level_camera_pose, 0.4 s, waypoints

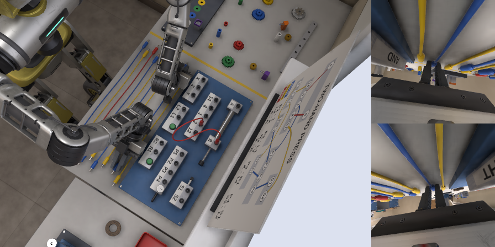R -140 1147 239, -39 64 -66, 86 0 -51, 11. L 85 1147 619, 38 64 67, -87 0 50, 11. Base. Camera 1163, 8 94 33, 100 -8 0
R465787310461564434586500449011 L521787405538564567413500550011 B500500500

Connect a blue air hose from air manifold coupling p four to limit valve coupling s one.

R466784310461565435586500448000 L520782402538565566413500549000
